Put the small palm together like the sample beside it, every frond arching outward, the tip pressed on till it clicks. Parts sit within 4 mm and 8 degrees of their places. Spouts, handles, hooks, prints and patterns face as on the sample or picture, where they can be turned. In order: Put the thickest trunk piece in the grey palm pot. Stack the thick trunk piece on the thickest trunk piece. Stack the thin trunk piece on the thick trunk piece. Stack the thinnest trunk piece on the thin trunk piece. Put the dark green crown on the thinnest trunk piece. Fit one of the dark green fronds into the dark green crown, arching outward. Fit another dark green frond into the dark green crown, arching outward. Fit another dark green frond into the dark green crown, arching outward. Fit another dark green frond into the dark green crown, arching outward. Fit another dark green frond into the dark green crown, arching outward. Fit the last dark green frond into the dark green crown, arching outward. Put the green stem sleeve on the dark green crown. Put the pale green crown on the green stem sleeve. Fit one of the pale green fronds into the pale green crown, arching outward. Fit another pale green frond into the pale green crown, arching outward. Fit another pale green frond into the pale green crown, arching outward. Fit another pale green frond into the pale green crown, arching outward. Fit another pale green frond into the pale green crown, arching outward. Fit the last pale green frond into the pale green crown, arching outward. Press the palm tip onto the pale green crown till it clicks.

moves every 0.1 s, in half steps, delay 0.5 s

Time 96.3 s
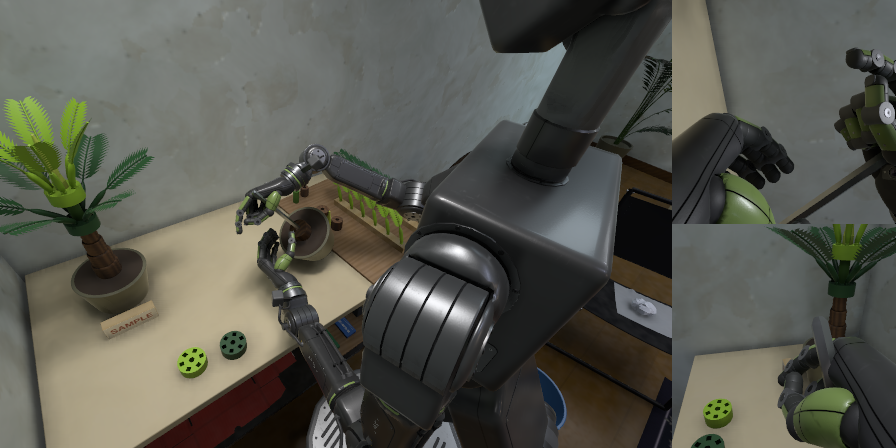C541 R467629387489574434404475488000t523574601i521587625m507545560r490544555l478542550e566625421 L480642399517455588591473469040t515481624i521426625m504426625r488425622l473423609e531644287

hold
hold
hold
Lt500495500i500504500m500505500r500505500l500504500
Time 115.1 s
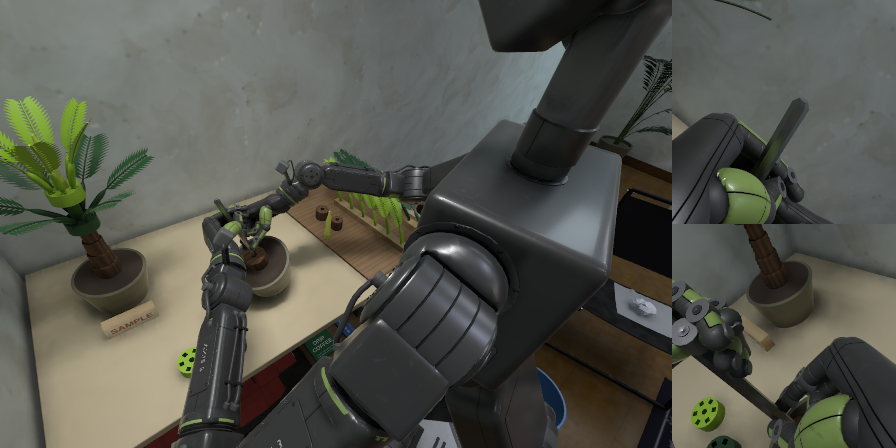C541 R462640386487560421407519531000t514540623i516557626m507545563r490543556l478542551e568620428 L461615386539507592592501461000t513439615i521455622m504458620r489455619l472448608e478618260

R512504507491500507500 L522500520t504495497i498510495
R508502501491498505500 L515500515t505490494i498514493m500498501r501500500
R505500498494498504500 L512500512t505486491i498516492m500500501r501502500
R502500494496500505500t514541473i514450461 L508498506t506482487i497518490m500501499r500502499
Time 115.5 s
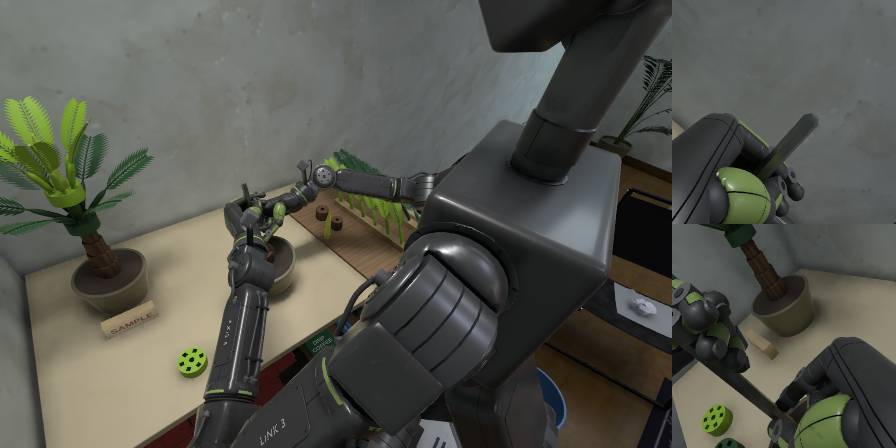C541 R468642394480546413405513528000t513540623i516557626m507545563r490543556l478542551e577624428 L470613398539507592592501461000t515439616i522453623m505459619r489454619l472448609e479623270

R501500492497500503500 L506498502t506479484i496520489m500503499r500502499
R500500491497498501500 L504498500t508476480i497522487m501504498r500503499l501501500
L504498500
hold
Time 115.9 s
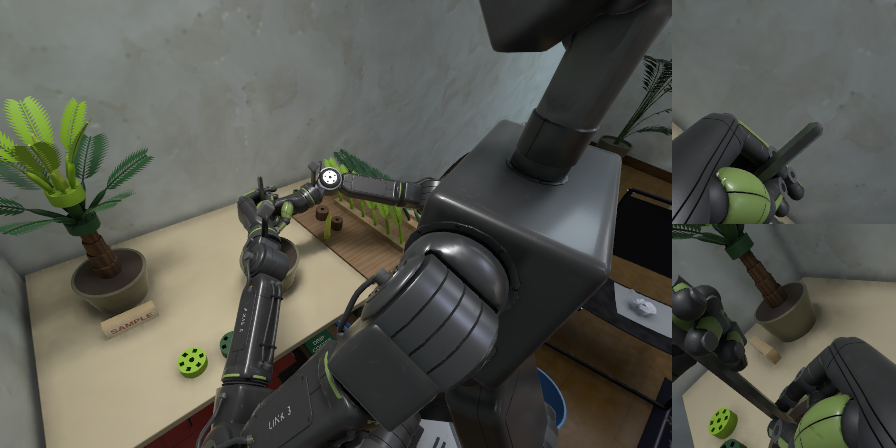C541 R471643398478539410404509528000t513540623i516557626m507545563r490543556l478542551e581626426 L475613403539507592592501461000t514439616i522453624m505459620r488453620l472448609e482627276

Ll500502499
Rt503538473i511456467 Lr500501500
Lt509477481
R501498498t494499501i501498499m499499511r500497510l501497509 L501498498500500500500
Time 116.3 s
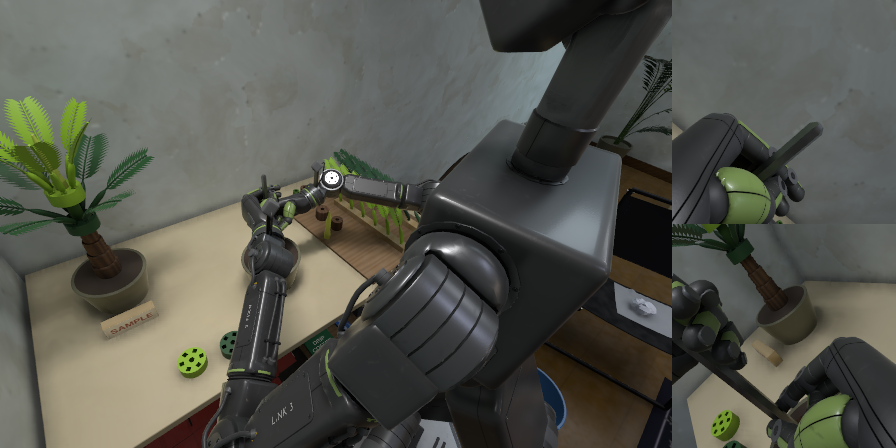C541 R472643399477536410404508527000t514540623i516557625m507545563r490543556l478542551e582627426 L477613405539508592592501461000t515438615i522454623m505459620r488455619l473448609e482628278

Rt497517493i504478489m499499508r500497508l501498507 Lr500501500l500502500
Rt501533479i509464474m500500504r500499504l501499503
Rt503541471i510458467m500500497r500500497l500500498 Lr500501500
Rr500500497l501500498 Ll501503499
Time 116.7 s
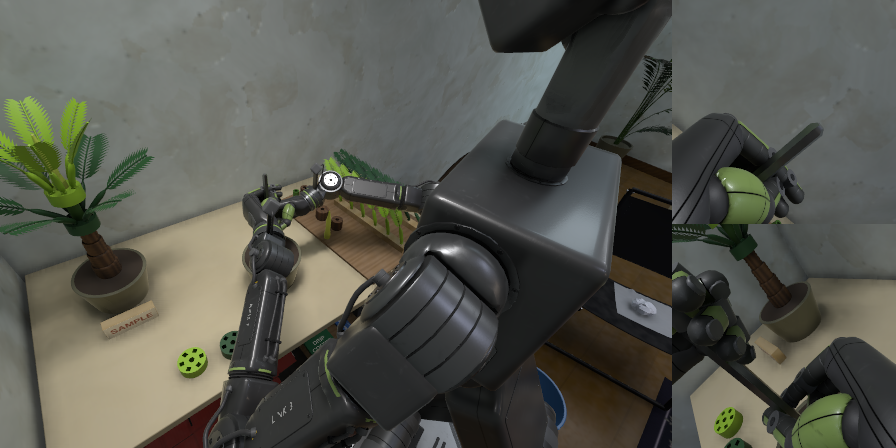C541 R472644397478536409404508526000t522546621i517552624m507545563r490543556l478542551e581627425 L477613406539507592592501461000t513437615i521456623m505460620r489457619l472448609e483628278

R501496498t501535475i510460470m500500498l500500499 L500500491t506484489i498513493m501502499l500502499
R499494502t496515490i504478486m500500501r500500501l500500501 L498502490t502496498i499503499m500501500l500501500
R497492503t493480503i499511501m500500505r500500502l500500502 L498502488t499502501i501498499m499498500r500498500l500498500
R497492503t492460503i498532502r500499503 Lt499504502i502497498m498495500r500496500l499498500
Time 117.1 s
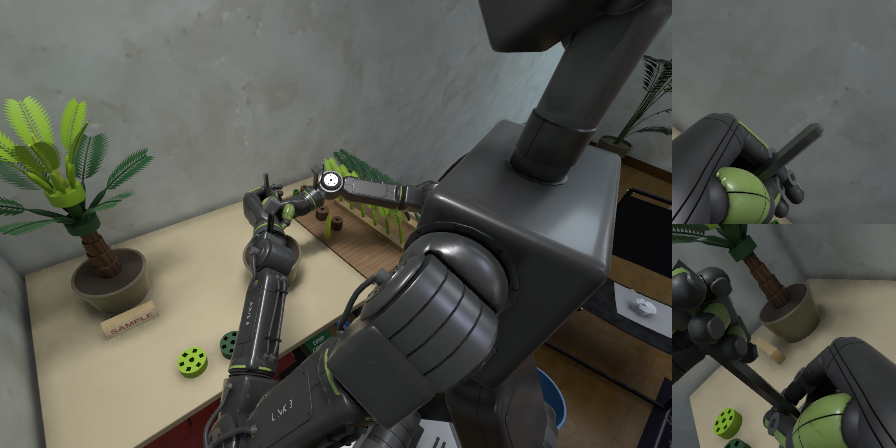C541 R472644397478536409404508527000t521546622i517553624m506544571r490540564l479540557e582627425 L477613407540507592592502460000t513437615i521456622m505460620r488458619l472448609e483628279

Rt493462503i497532503m500500505r500499503l500500502 Lt498510504i502494498m497489501r499489501l500494500
R501498498500500500500t497474501r500500502l500500502 Lt498535509i503481500m496473505r498475503l500479499
Ri499508500r500500502 L497500492498498499500t500557510i502467503m497462506r499467504l502470498
Ri500501499l500500502 Lt500558509i502471503m497471505r499475502l502473498
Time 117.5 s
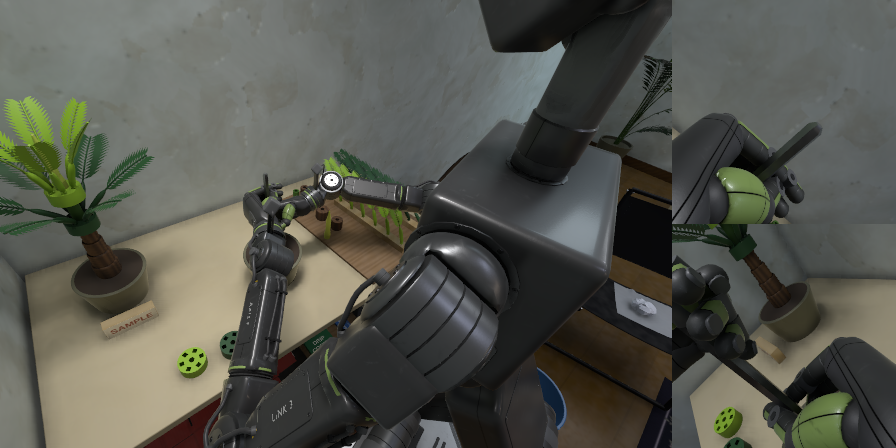C541 R473644397478536409404508527000t524549620i517552624m506544568r490540561l479540555e582627425 L477613406540507592592502460000t513438615i521454623m505460620r488459619l472447609e483628279

Rr500500501 Lt501533503i500479501m501480501r500482500l501485499
Rm500500503 Lt501507500i498491500m501491500r501493499l500497500
Rt500501501 Lt500497500r501494499l499502501
R500498485i500499500 Lt500497500i498499501m502497501
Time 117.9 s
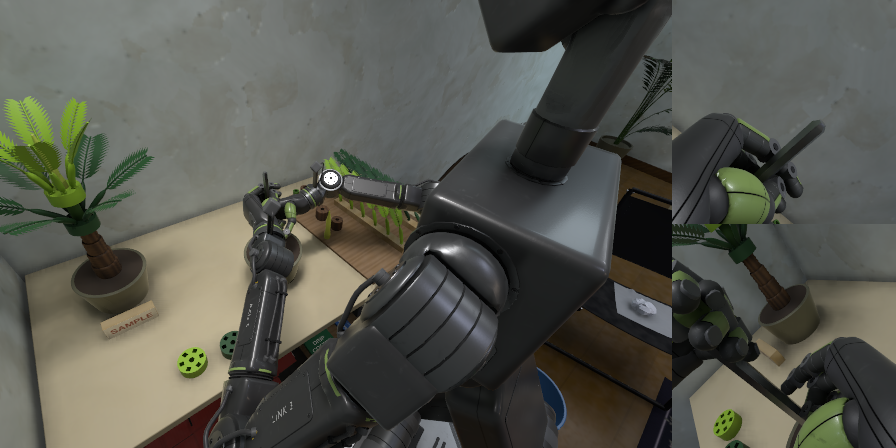C541 R472643399477536409404508527037t516511624i514584627m506543573r490539564l478539558e581627425 L477613406539507592592502460000t514441616i523449621m503452619r487448620l472438610e483628278

Rt499501501 Lt501498500r500498500
Ri501499500m500500504 Li499500501l500501500
hold
Lt501500499i499500501m501501500
